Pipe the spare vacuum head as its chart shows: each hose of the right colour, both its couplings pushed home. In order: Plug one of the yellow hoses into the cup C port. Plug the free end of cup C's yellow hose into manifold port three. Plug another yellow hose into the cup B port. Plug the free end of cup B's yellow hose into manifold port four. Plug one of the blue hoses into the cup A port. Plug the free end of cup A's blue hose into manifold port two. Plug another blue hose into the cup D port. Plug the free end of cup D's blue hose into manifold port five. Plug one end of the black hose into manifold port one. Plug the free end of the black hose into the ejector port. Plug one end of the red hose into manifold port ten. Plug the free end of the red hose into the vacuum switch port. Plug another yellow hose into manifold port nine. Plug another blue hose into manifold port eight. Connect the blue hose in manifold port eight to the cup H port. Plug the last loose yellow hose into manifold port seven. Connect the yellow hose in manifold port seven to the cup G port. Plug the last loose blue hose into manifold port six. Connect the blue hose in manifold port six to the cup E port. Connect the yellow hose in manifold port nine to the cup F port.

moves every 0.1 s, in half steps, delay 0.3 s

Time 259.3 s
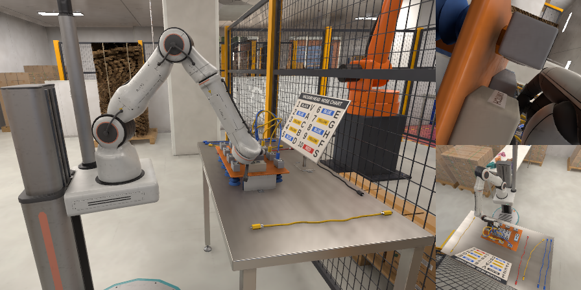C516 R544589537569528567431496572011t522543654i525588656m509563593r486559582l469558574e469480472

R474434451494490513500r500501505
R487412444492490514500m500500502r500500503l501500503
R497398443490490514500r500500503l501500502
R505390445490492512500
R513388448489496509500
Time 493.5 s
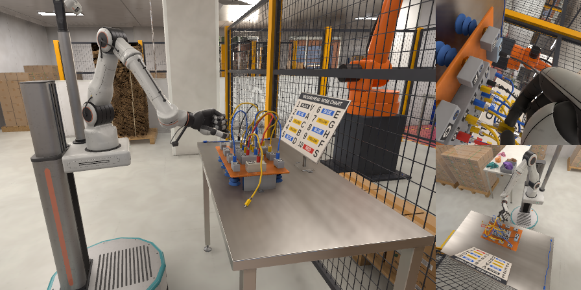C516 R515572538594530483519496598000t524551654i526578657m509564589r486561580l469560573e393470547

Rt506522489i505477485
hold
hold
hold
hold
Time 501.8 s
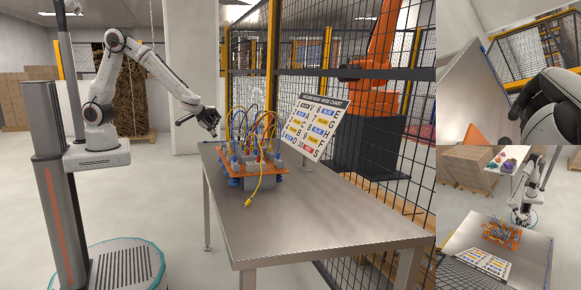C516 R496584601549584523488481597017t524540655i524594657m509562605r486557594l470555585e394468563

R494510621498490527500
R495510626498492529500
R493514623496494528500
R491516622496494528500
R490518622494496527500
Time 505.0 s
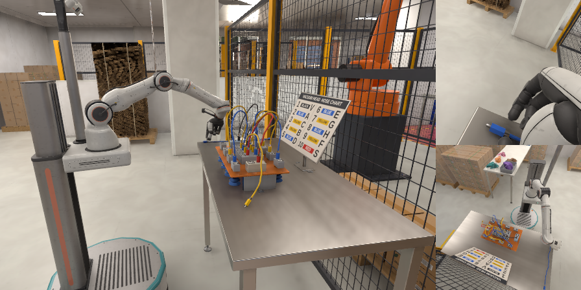C516 R479618686471596496486500599017t524540655i524594657m509562605r486557594l470555585e426514609

R494508498
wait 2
Rt500504500i500496500
hold
Ri500496500
Rt500502501i500496501
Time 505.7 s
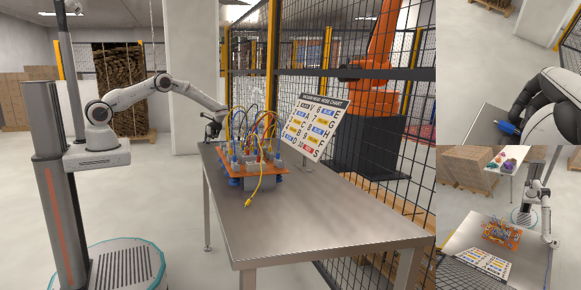C516 R477622686471596496486500599016t524540654i524593656m509562605r486557594l470555585e426515609

Ri500496501
Rt500502500i500496500
Rt500503500i501495500
Rt500503500i501495500
Rt500503500i501495500
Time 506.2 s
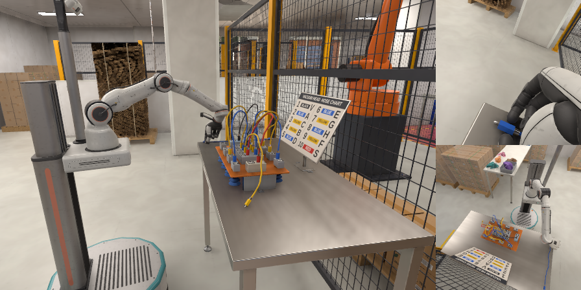C516 R477622686471596496486500599009t524544655i525588657m509562605r486557594l470555585e426515609

Rt500503500i500495500
Rt500503500i500495500
Rt500499500i500499500
Rt500502499i500498498m500500497r500500497l500501498
Rm500500495r500500496l501500496
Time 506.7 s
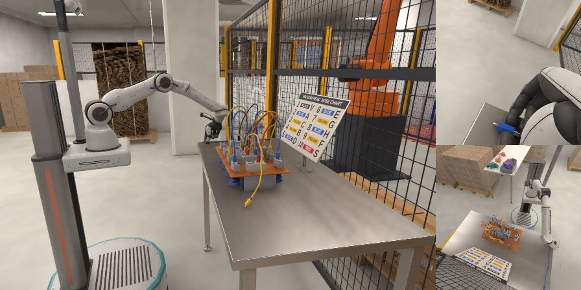C516 R477623686471596496486500599002t525548654i526581657m509562605r486557594l470555585e426515609

Rt500504499i500496499r500500496l501500496
Rm500500495r500500496l501501496
Rm500500496r500500496l500501497
hold
Rm500500498r499501497l500501498
R499498496m500501500r499501499l500501500
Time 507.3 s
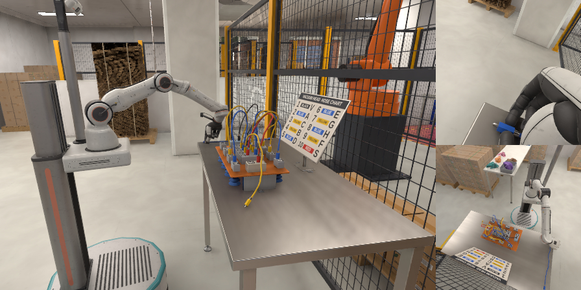C516 R477623686471596496486500599001t525548654i526580656m509562599r486557589l470556579e426515609

R499492496m500500502r500501501l500500501
R499486498m500500503r500500502l501499502
R499482498t500504499i501496498r500500502l501499502
R499478498501500498500t500504499i501496498m500500502
R497472497502500494500i501495498m500500501
R492458493503498488500t500505499m500500498r500501498l500500499
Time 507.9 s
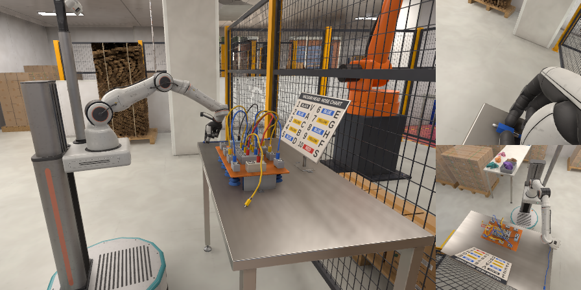C516 R477621686471596496486500599000t525550654i526579656m509562599r486558588l470557579e426514609

R487440488506496481500t500506498i501494497m500501497r500501497l500501498
R481422480507496475500t500507498i501493497m500501497
R472414473508496473500t500508497i501492496m500500498l501500498
R466410467508496471500t501508497l501500499
R461410462506496473500t501509496i502491495
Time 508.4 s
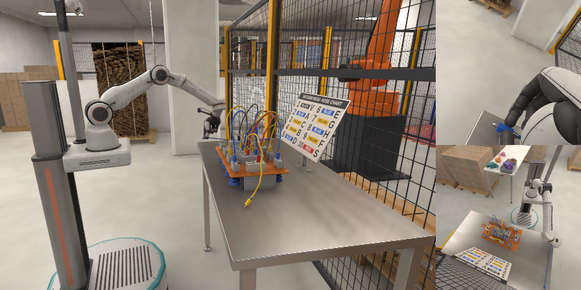C516 R476610685482598499485498599000t525550655i526579657m509563597r486559586l469557578e418497605

R458406459506494473500i502490495
R455408456506494473500t501510496m500500501
R452408451505496470500t501511495i502489494
R451408448504496472500
R449410448505494474500
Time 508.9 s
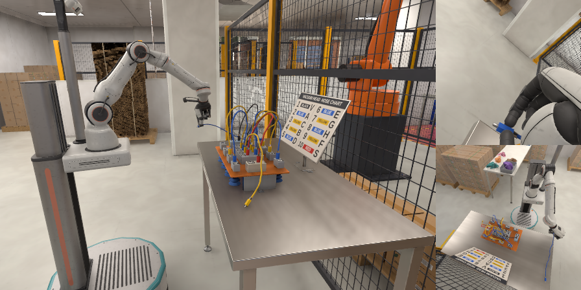C516 R468586676509599507480495598000t524551655i526579657m509562596r486558585l470557577e393471591

R449410446506494473500t501512494i502488493m500500499
R447410445506494473500
R450412444505492474500t502514493i503487492r499501499
R454414443505492476500
R465424450504490478500t502515493i503486492m500500499r500501499l500500499
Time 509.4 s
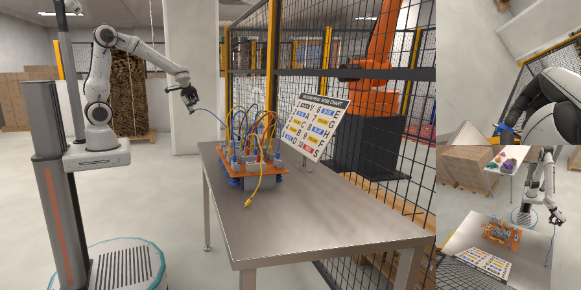C516 R456562662537592515475495597000t524551655i526579657m509562596r486558585l470557577e361459572

R477434456502488480500
R491444460499486481500t501515492i502484491m500501498r500500498
R505452462498482485500
R528464467496476486500t501516492i500483490l501501499
R554476472495470488500t502517491m500500499r500501499
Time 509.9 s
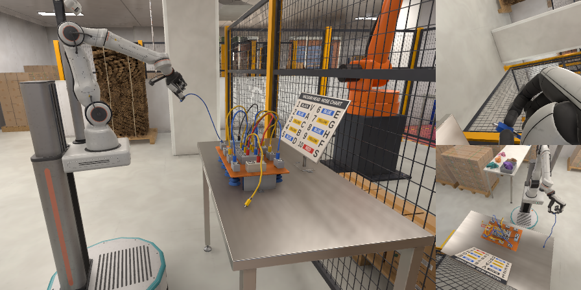C516 R447540649555580524465496594000t525551655i528579657m509562595r486559584l469557576e337461559

R579492471492464491500
R601506467493462494500t504519489i492486490m500500499r500501499l500500499
R610524457495468494500t505520489i492485490
R609538446499480496500t506520489i495483489m500500499r499500499
R602544436501492496500
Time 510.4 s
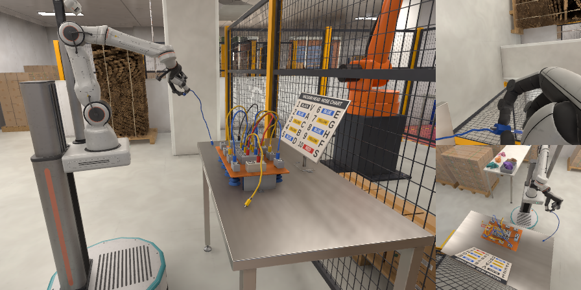C516 R459533641557573538440505580000t523551655i537575656m509563593r486560583l470558575e352459567

R594550427503502497500t507521489i503480487m500500499r500500499l501501499
R583552424506512495500
R580554419508518494500t507522487m500500499r500501498l500501499
R574554417506522493500
R573558415506526495500t507524487i505479486m500501498l500500499
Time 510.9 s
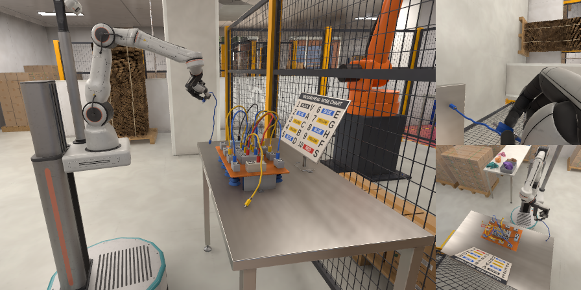C516 R484543628553571546431506572000t523551655i526578658m509563592r485560582l469558574e377462570

R570556416506528495500
R568558416506528493500
R561554420506528493500
R552548428506528495500
R542536441503524497500
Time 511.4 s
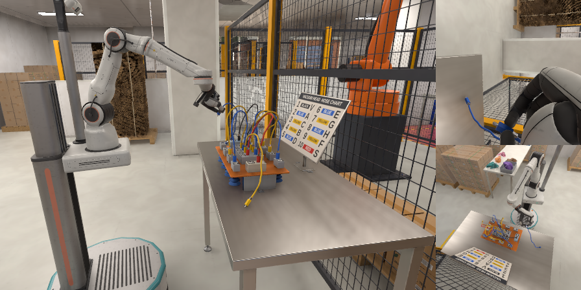C516 R507559604565565538448502585000t524551655i526578658m509564589r486561580l469559573e394468562

R529526458501518496500
R516514475
R505506489501506498500
Rt507523487i505480486m500500499r500501499
Rt506518490i503484489m500500498r500501498l500501498
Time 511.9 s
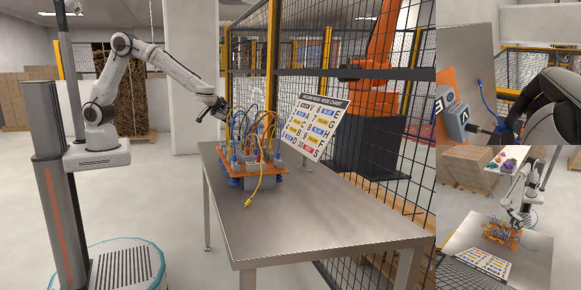C516 R519570588574562527465500594000t524551655i526578658m509564589r486561580l469559573e401472558

R498498501498500499500t506514493i503488493m500501497r500501497
R498498499t504511494i498489493m500501499r499501498
Rt504512494i494489493m500500501r499500500l501500500
Ri499489493l501500501
Ri502491495r500500501
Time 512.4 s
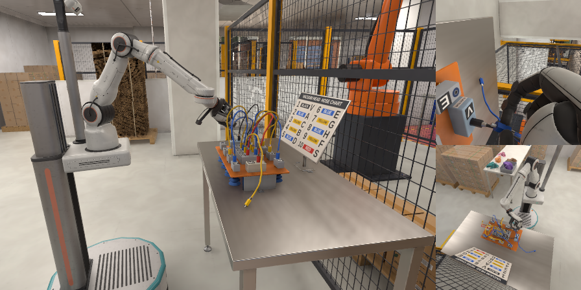C516 R520570587574562526467500594000t525551655i532577657m509565587r486562578l468560571e400472558

hold
hold
hold
R498486501
R498472501
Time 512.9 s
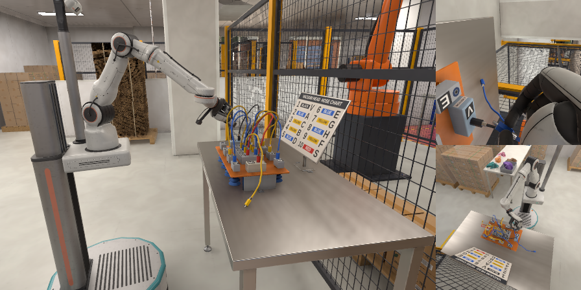C516 R520570587574562526467500594000t526550655i526578657m509564588r486561579l468560572e400472558

R498466499t503514493i502489494m500500501l501499501
R498472499t503513494i501491495
R498484499
hold
hold
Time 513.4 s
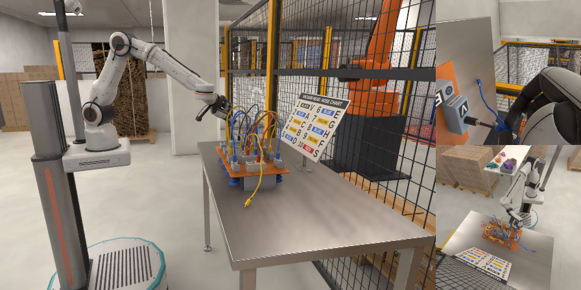C516 R520566587574562526467500594000t526550655i527578657m509564588r486561579l468560572e399471558

hold
hold
R496496501
hold
R498498501
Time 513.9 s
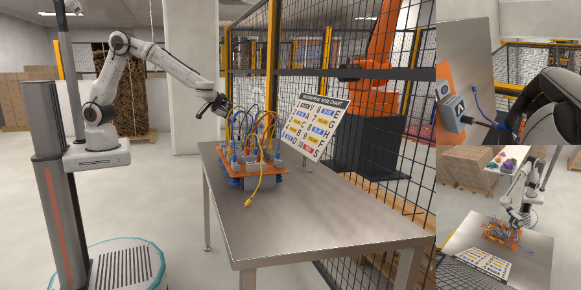C516 R520564587574562526467500594000t526550655i526578657m509564589r486561579l469559572e398471559

hold
R498498501
hold
R496490499
R496476499
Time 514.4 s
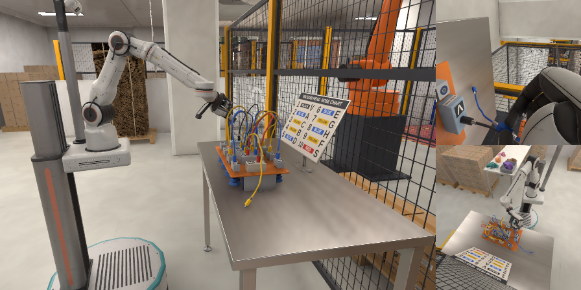C516 R520564587574562526467500594000t526550655i526578657m509564589r486561579l469559572e398471559

R493460504497498497500
R486448511493494496500
R480444517489490495500
R474444524489490495500t502514493i502490494
R470446531491490495500
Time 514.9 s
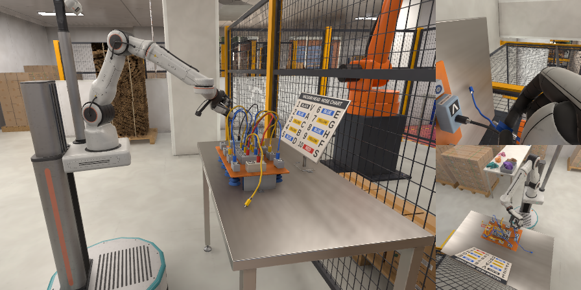C516 R519559588575561526466501594000t526550655i526578657m509564589r486561579l469559572e395469559

R467448534490490497500t502513493i502490495
R467452536490490497500
R467454536492490498500t502514493
R465452540494490498500t503513494
R464454537494490500500t502515492i502488493
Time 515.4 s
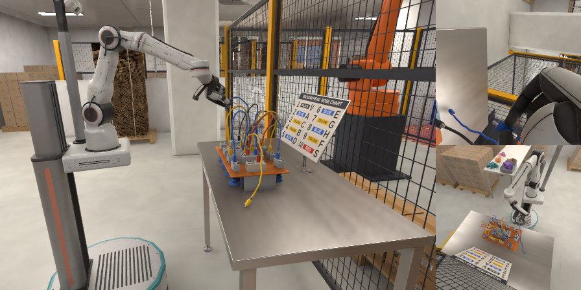C516 R512544596575561527457513590000t526550655i526578657m509564589r486561579l469559572e383463564

R464456539496492501500t502514493i502489494m500500499
R465458540496492499500
R465458542496492501500t502513493i502490495
R467458542496494501500t502514493
R471458544498496501500m500500501
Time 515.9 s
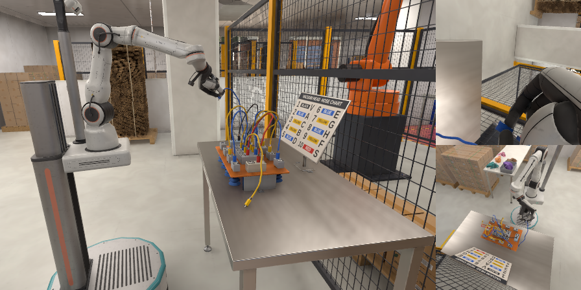C516 R503532606573561529451519585000t526550655i526578657m509564589r486561579l469559572e373461567

R473456548498496501500t502513493
R482458549498500501500t502515492i502488493
R496460551501504502500t502514493i502489494
R513462550503506505500t503516492i503487493
R531470544503510505500t502514493i502489495m500500499
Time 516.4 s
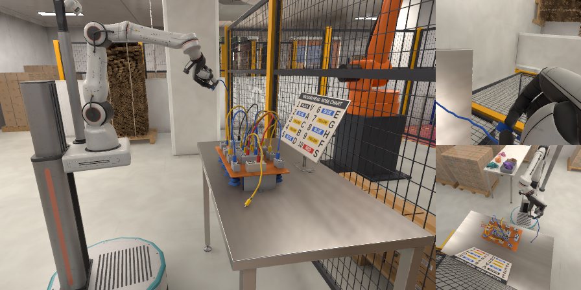C516 R495521619572563529447522582000t526551655i526578657m509564589r486561579l469559572e366460569

R546474543505512504500t502516492i502487493
R551480538507514504500t503518490i502485491
R556484531508516502500t504520489i504483490
R557488527506516500500t504522487i504481488m500500501
R559488526506516500500t504525486i505479487
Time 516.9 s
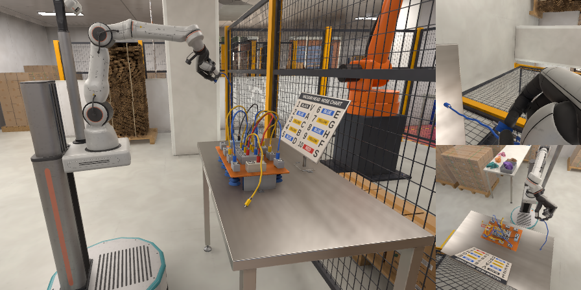C516 R501513631571566524453519586000t525551655i526578657m510564588r486561579l469559572e372461571

R562490524508516500500
R562494522508516500500
R561496520508516500500
R561496518509516498500
R561496518509516498500
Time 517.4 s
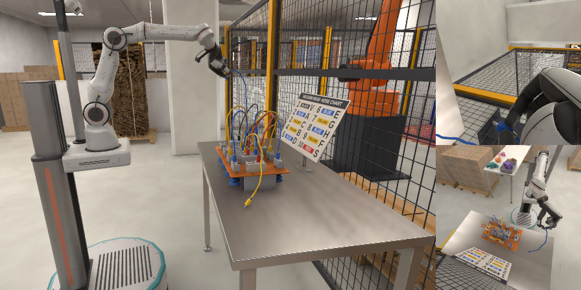C516 R519511639571568516467513594000t526551655i526578657m510564589r486561579l469559572e388466576

R562498516509518496500
R564500517509518496500
R563504514509516496500
R564504515509516496500
R563506512509516496500
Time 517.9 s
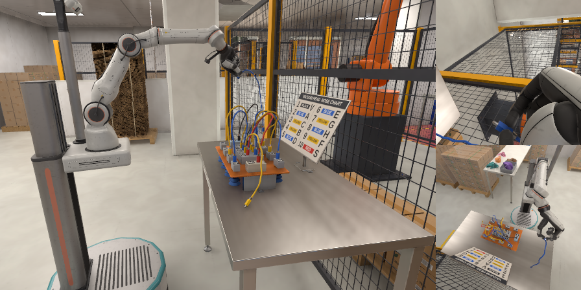C516 R535510644572569510481506598000t526551655i526578657m510564589r486561579l469559572e399471579

R563508512510518495500
R563512512510518493500
R561516512510516493500
R560522509510516495500
R556528508510514495500
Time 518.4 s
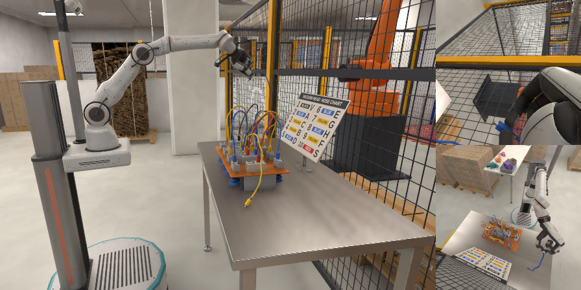C516 R554513649573568503498497600000t526551655i526578657m510564589r486561579l469559572e414484585

R550538506508512494500
R539548501504510493500
R523556498501506496500
R507560498498502499500
R488562499498500501500
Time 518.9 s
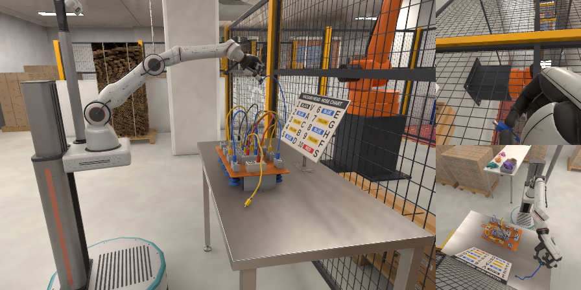C516 R569521652575566498511490599000t526551655i526578657m510564589r486561579l469559572e423495589

R472556504498498506500t503521488i504482489m500500499l500500499
R458544509500498508500t502517490i503486492m500500498r500501499l500501499
R451538511499498510500t502518490i503485492m500500499
R445534511501500511500t502520488i503483490l501500500
R442528512501500511500t503522487i504481488m500500501
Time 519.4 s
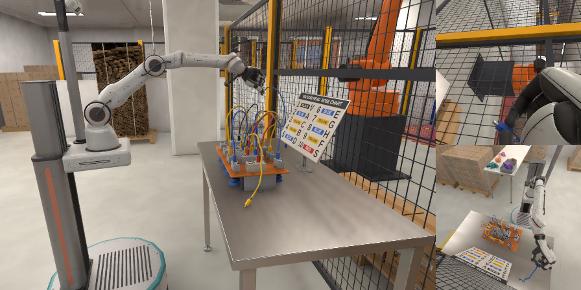C516 R568537653573568497513491599000t526551655i526578657m510564588r486561579l468559572e420492589

R440526514503500511500t503524486i502478486r500499500
R441524516503500511500
R442524514502500513500
R442524514502498513500t505524486i505478486
R440524514502498513500
